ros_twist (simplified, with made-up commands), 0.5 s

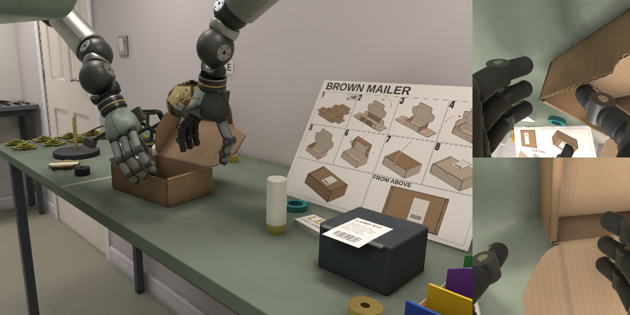R 407 -137 115, 14 23 -96, 0 97 24, 81, tips 0 -49 145, 23 50 147, 0 50 147, -23 49 146. L 294 -60 79, 7 -53 -85, 88 44 -20, 38, tips 0 31 144, 23 -24 146, 0 -25 146, -23 -24 146. Base. Camera -326 -729 322, 80 56 -23, 57 -82 0

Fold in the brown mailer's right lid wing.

right_twist: {linear: {x: 0.069, y: -0.017, z: 0.058}, angular: {x: 0.53, y: -0.82, z: 0.18}}
right_gripper: {position: 0.088}
right_thumb: {thumb_x: 0.000, thumb_y: 0.000, thumb_z: 0.000}
right_index: {index_x: 0.000, index_y: 0.000, index_z: 0.000}
right_middle: {middle_x: 0.000, middle_y: 0.000, middle_z: 0.000}
right_ring: {ring_x: 0.000, ring_y: 0.000, ring_z: 0.000}
left_twist: {linear: {x: 0.058, y: 0.118, z: 0.053}, angular: {x: 0.31, y: 0.22, z: 0.61}}
left_gripper: {position: 0.029}
left_thumb: {thumb_x: 0.000, thumb_y: -0.018, thumb_z: 0.000}
left_index: {index_x: 0.000, index_y: 0.000, index_z: 0.000}
left_middle: {middle_x: 0.000, middle_y: 0.003, middle_z: 0.001}
left_ring: {ring_x: 0.000, ring_y: 0.000, ring_z: 0.000}
cmd_vel: {linear: {x: 0.000, y: 0.000}, angular: {z: 0.000}}
